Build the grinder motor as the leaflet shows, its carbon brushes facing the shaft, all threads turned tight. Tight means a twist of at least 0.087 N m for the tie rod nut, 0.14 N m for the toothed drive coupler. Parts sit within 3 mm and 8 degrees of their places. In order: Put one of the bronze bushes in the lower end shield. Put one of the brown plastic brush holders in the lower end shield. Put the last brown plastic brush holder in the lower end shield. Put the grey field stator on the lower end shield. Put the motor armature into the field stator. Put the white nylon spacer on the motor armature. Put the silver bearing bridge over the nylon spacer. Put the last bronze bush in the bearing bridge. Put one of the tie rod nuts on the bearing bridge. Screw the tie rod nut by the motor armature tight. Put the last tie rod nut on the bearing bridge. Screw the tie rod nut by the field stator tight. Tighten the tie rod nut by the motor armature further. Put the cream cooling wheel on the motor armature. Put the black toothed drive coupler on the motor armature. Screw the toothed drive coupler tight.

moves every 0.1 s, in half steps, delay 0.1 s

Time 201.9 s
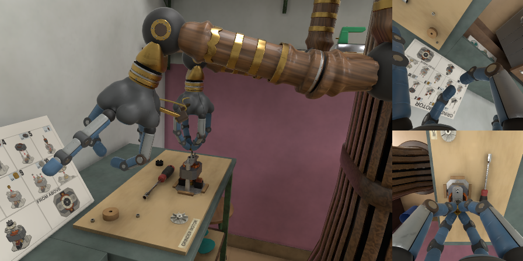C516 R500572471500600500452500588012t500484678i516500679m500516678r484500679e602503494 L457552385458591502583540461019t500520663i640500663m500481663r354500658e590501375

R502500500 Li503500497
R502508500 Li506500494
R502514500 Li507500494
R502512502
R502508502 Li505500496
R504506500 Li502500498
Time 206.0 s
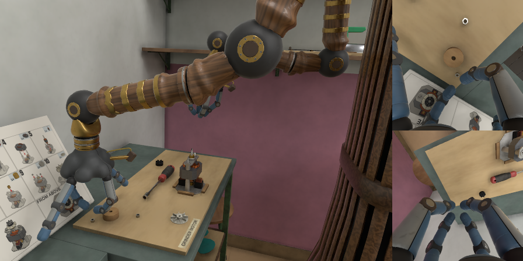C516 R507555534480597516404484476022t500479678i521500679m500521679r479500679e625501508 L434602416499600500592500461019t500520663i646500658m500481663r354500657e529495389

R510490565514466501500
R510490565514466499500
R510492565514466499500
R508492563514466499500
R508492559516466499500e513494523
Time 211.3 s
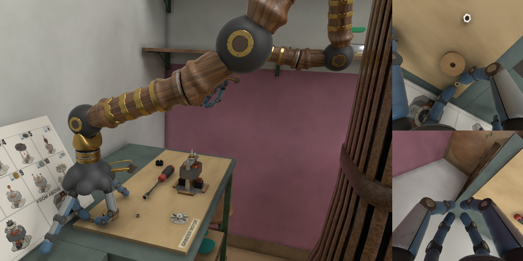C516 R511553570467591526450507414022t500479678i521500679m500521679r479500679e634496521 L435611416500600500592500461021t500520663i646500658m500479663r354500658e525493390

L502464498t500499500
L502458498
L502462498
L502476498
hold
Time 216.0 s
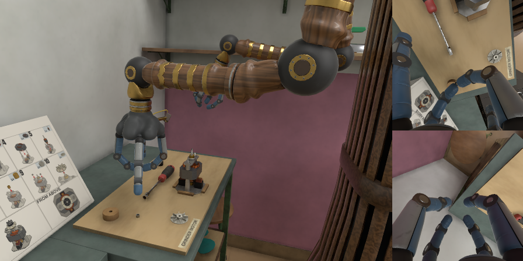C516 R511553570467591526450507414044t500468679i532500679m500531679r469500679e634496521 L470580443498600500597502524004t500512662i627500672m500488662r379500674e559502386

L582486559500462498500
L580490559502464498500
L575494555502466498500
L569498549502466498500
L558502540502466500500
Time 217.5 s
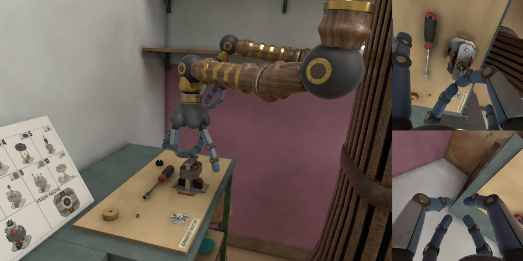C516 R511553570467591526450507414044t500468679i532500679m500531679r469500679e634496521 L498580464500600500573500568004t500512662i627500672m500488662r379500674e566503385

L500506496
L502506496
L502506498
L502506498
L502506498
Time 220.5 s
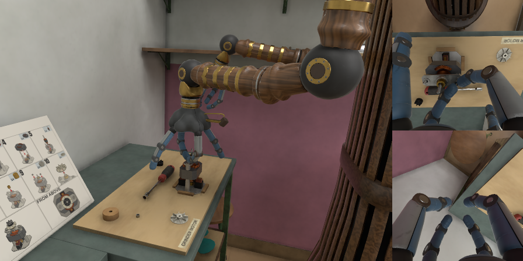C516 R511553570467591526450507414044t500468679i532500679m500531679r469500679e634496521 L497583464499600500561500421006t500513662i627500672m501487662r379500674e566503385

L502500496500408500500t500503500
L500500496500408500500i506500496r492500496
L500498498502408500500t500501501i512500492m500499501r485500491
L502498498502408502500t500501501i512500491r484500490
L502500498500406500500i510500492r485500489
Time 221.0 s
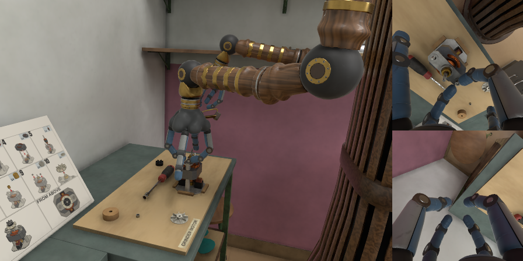C516 R511553570467591526450507414044t500468679i532500679m500531679r469500679e634496521 L497583464499600500600501498014t500517663i635500667m500483662r369500669e566503385

L502500498500406500500i508500493r489500492
L500498498502408500500i506500495r493500494
L502498496502430500500i504500497
L502498496500466500500r498500498
hold
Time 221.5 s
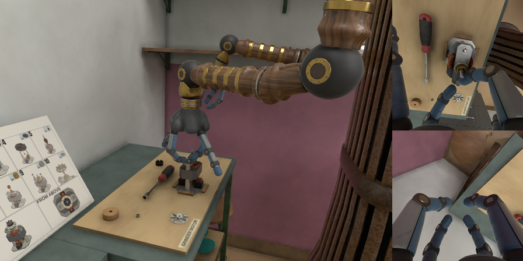C516 R511553570467591526450507414044t500468679i532500679m500531679r469500679e634496521 L498583463500600500573500568014t500517663i646500658m500483663r355500658e566503385

hold
Li501500499
Lt500496500m500504500
Lt500495500m500505500
Lt500499499m500501499
Lt500498498i500500499m500504497r502500502
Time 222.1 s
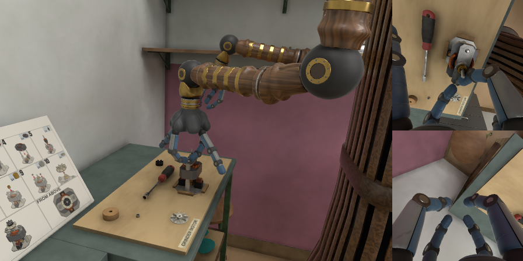C516 R511553570467591526450507414044t500468679i532500679m500531679r469500679e634496521 L498583464500600500573500568007t500514663i645500659m500487663r354500658e566503385

L500500498500512500500t500496497i496500503m500506496r507500506
L500500498500546500500t500495497i493500506m500508496r508500506
L502498498500578500500t500498499i494500505m500503499r508500506
L502500498500590500500i498500501r508500506
L502500496500592500500m500503498r507500505
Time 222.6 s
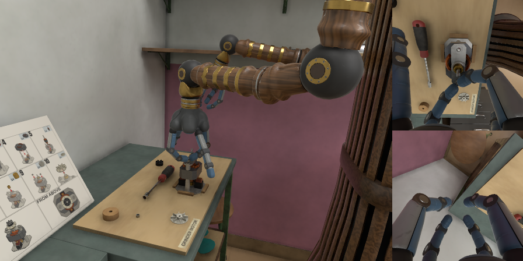C516 R511553570467591526450507414044t500468679i532500679m500531679r469500679e634496521 L498583464499600500594501533004t500513662i635500667m500489662r363500665e566503385

L502500496500592500500i501500499r507500505
L502500496500590500500
L502500498500590500500
L502500498500592500500
L502500496498592500500
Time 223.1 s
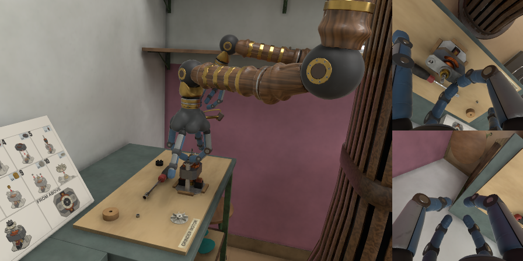C516 R511553570467591526450507414044t500468679i532500679m500531679r469500679e634496521 L498583464499600500586501449004t500513662i631500670m500489662r371500670e566503384

L500500496498590500500
L500500496500590500500i505500496m500504497
L502500496500580500500t500498499i504500497r501500500
L502500496500544500500r502500501
L500500496500512500500m499505497r502500501
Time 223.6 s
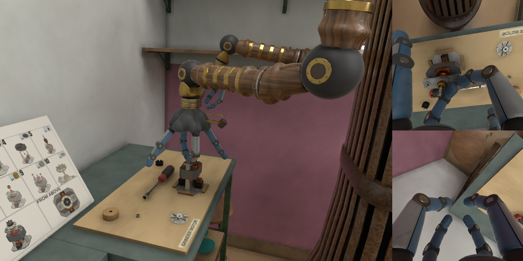C516 R511553570467591526450507414044t500468679i532500679m500531679r469500679e634496521 L498583464499600500524500403004t500512661i631500669m501488662r372500671e566503385

Lt500498499i502500498m499506496r503500502
Lt500497498i501500499m499507495r505500503
Lt500498499i501500499m499505497r503500502
L502500496500492500500t500499500i503500498m500501500r499500499
L502502496500476500500t500501500m500499500r497500498
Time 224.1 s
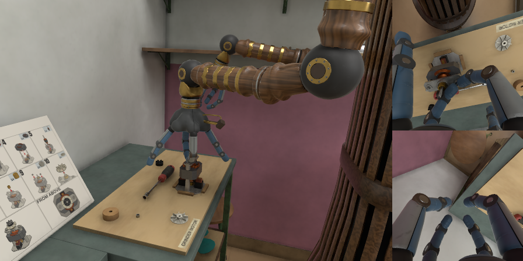C516 R511553570467591526450507414044t500468679i532500679m500531679r469500679e634496521 L498583464499600500523500403004t500512662i628500672m501488662r376500673e566503385

L500502498500446500500t500502500m500498500r497500498
L500502498500418500500t500503500m500497500
L502500498502408502500t500503500
L502498498502408502500m500498500
L502498498502408500500i506500495r493500496
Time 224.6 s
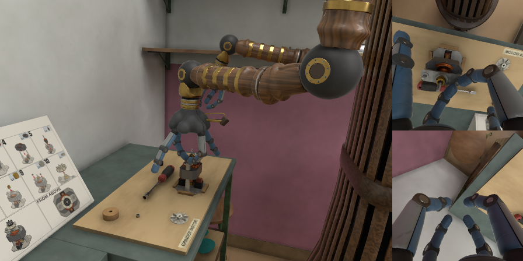C516 R511553570467591526450507414044t500468679i532500679m500531679r469500679e634496521 L498584464499600500582501443011t500515661i630500670m501485662r374500671e566503385

L500498498502406500500t500501501i507500495m499498501r488500492
L500498498500406500500t500501501i513500490r486500491
L502498498500408500500t500501501r489500491
L502500496502408500500i509500492r492500494
L500500496502408500500i505500495
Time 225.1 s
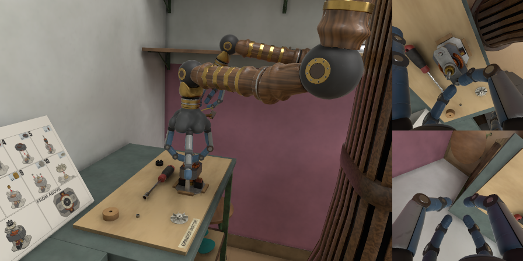C516 R511553570467591526450507414044t500468679i532500679m500531679r469500679e634496521 L498584464499600499598501519013t500516662i642500662m500483662r358500661e566503385

L500498498502410500500i504500496r497500498
L502498498500436500500i503500497
L502498498500474500500i503500497
hold
Li503500497r499500499
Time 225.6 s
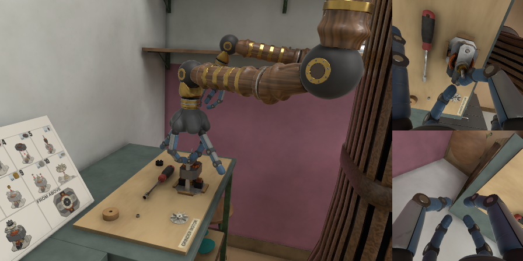C516 R511553570467591526450507414044t500468679i532500679m500531679r469500679e634496521 L497583464500600500573500568013t500517662i640500663m500483662r355500659e566503385

L502500496t500499500i506500494
Lt500495500m500504500
hold
Lt500499500m500502500
Lt500499498i505500496m500502498r499500499
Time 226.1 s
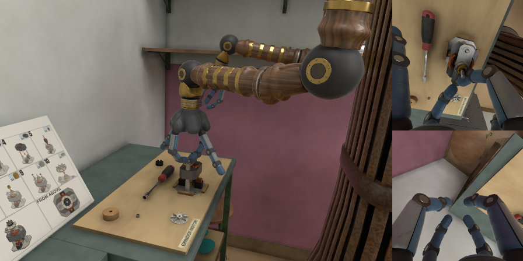C516 R511553570467591526450507414044t500468679i532500679m500531679r469500679e634496521 L498584464500600500573500568007t500513663i640500663m500486662r356500659e566503385

Lt500498497i502500499m500504496r503500502
Lt500496497i496500503m500506496r507500506
L500498498500526500500t500499499i493500505m500501499r507500505
L500498498500564500500t500498500i494500505m500501500
L500500498500586500500t500498499i494500504
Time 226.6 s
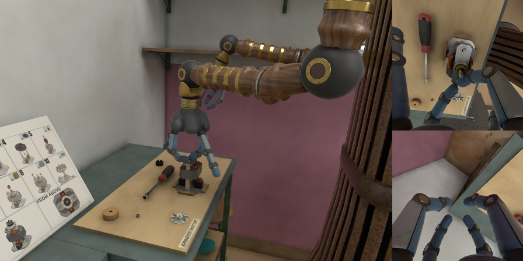C516 R511553570467591526450507414044t500468679i532500679m500531679r469500679e634496521 L497583464500600500587500549005t500513661i636500666m500488661r365500666e566503385

L502500496500592500500t500497499m500502499r505500503
L502500496500592500500t500497498m500504498r508500505
L500500496500592500500t500496498i494500504m500505497r508500505
L500500496500590500500i492500505r508500505
L500500498500590500500t500496497i492500505r508500505
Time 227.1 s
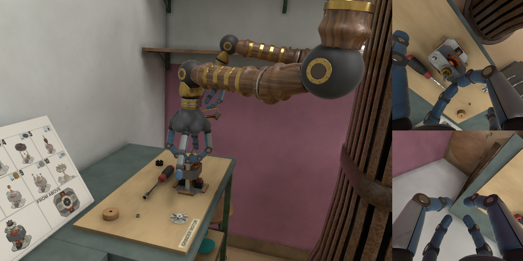C516 R511553570467591526450507414044t500468679i532500679m500531679r469500679e634496521 L498583464499600500594501465004t500512662i627500672m501488661r374500672e566503385

L500500498498592500500i494500503r508500504
L500500498498592500500i496500502
L500500498500590500500i496500502r504500502
L502500498500588500500i496500502r503500501
L502500496500564500500
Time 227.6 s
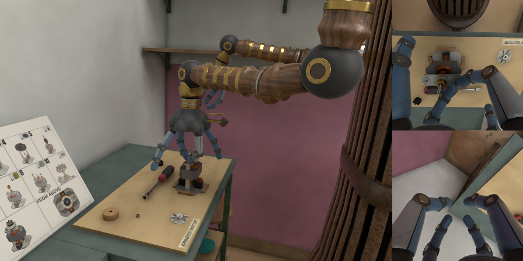C516 R511553570467591526450507414044t500468679i532500679m500531679r469500679e634496521 L498583464499600500534500406004t500512662i620500676m501488661r383500676e566503385

hold
L500500496500504500500
hold
Lt500497498i498500500m498505497
L500500498500496500500t500498499i499500500m499502499
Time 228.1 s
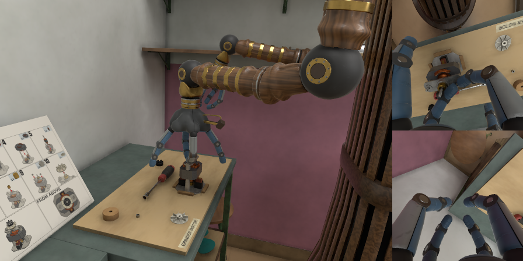C516 R511553570467591526450507414044t500468679i532500679m500531679r469500679e634496521 L498583464499600500522500403004t500512661i617500677m501488661r384500677e566503385

L500500498500488500500t500501500i501500500m500499500
L502502498500462500500
L502502498502430500500t500502500m500498500
L502500498502412502500t500503500m500497500
L502500498500408500500
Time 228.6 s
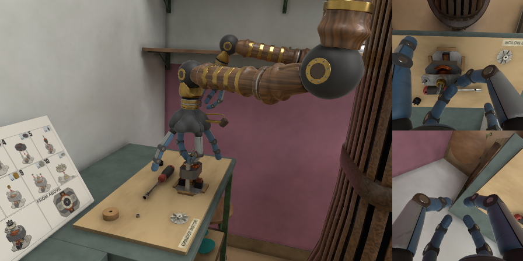C516 R511553570467591526450507414044t500468679i532500679m500531679r469500679e634496521 L498584464499600500571501429009t500514661i618500677m501486661r384500677e566503385

L502498498500408500500
L500498496502406500500t500502501i512500493m499499501r487500493
L500498496502406500500i520500488m499499501r479500489
L502498498500408500500i520500487m499498501r480500488
L502498498500408500500i513500491m500498501r484500489
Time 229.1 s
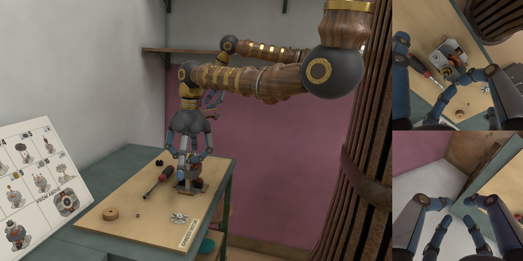C516 R511553570467591526450507414044t500468679i532500679m500531679r469500679e634496521 L498584464500600500599500510013t500517662i638500664m500484662r363500666e566503385

L500500498502408500500i506500495m500499501r495500495
L500500498502408502500i505500496r496500496
L502500496500420500500i505500495r495500496
L502498496500454500500r495500496
Li504500497r494500495
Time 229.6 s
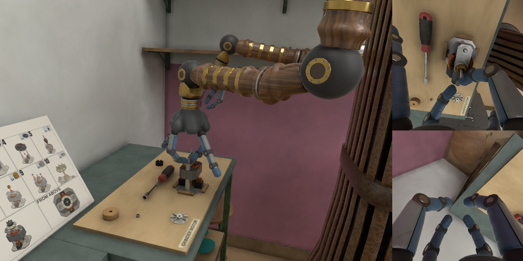C516 R511553570467591526450507414044t500468679i532500679m500531679r469500679e634496521 L497584464499600500573501569014t500517662i642500662m500483663r359500662e566503385

Lr495500495
Li504500496r496500496
Lt500497500i501500499m500504500
Lt500496500m500505500
Lt500496501
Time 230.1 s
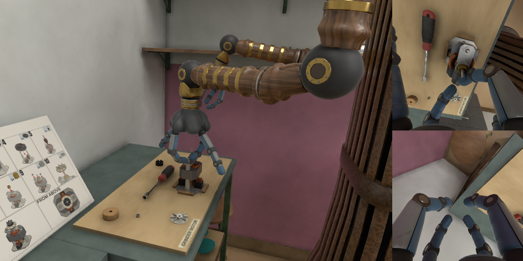C516 R511553570467591526450507414044t500468679i532500679m500531679r469500679e634496521 L497584464499600500573501568009t500514662i646500657m500486663r354500658e566503385

Lt500499499i498500501m500503498r501500501
Lt500498497i493500506m500504496r506500505
Lt500497496i492500506m500506495r508500506
L502500498500510500500t500499499i492500506m500502499r508500506
L502500498500546500500t500499500i492500506r508500506
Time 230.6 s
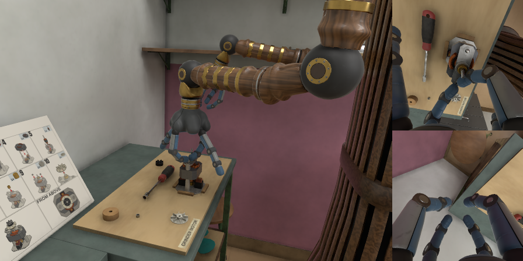C516 R511553570467591526450507414044t500468679i532500679m500531679r469500679e634496521 L497584464499600500575501566004t500513661i638500664m500489661r362500663e566503385

L502500498500578500500i494500504
L502500498500590500500i494500504r506500504
L502500496500592500500i495500503r505500504
L502500496500592500500
L500500496500592500500t500498500m500502499
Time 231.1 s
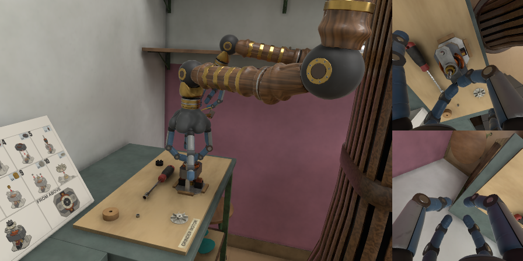C516 R511553570467591526450507414044t500468679i532500679m500531679r469500679e634496521 L498583464499600500598501481004t500513661i629500670m500488661r370500670e566503384

L500500498498590500500
L502500498498590500500r500500499
L500502498500592500500
L500502496500592500500t500499499m500503498r500500499
L500502496500590500500
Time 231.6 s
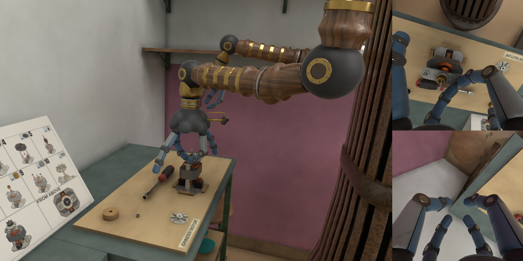C516 R511553570467591526450507414044t500468679i532500679m500531679r469500679e634496521 L498583464499600500556501417004t500512662i629500670m500488661r371500670e566503385

L500502498498578500500
L502500498498544500500
L502500496500514500500
hold
hold
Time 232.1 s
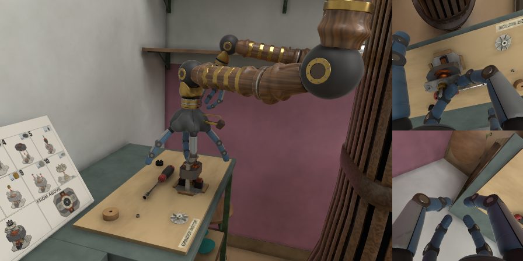C516 R511553570467591526450507414044t500468679i532500679m500531679r469500679e634496521 L498583464499600500522500402004t500512661i629500670m500488661r371500670e566503385

L500500496500492500500m500502499
L500502496500482500500t500499500m500501500
L500502496500452500500t500501500m500499500
L502502498500422500500t500502500m499498500
L502502498502408500500t500503500m499497500
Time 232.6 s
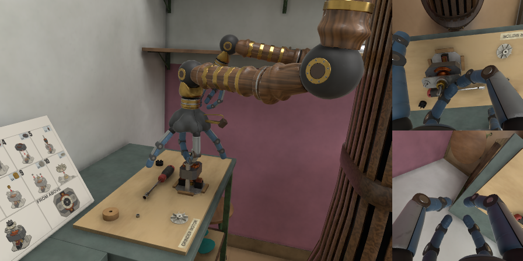C516 R511553570467591526450507414044t500468679i532500679m500531679r469500679e634496521 L498584464500600499554500416006t500513661i629500670m501487661r371500670e565503385

L500500498502406502500t500503500
L500498498500408500500
L502498498500408500500t500501501i506500496m500498501r494500496
L502498498502408500500t500501501i511500493r490500493
L502498498502408502500i511500492r487500491
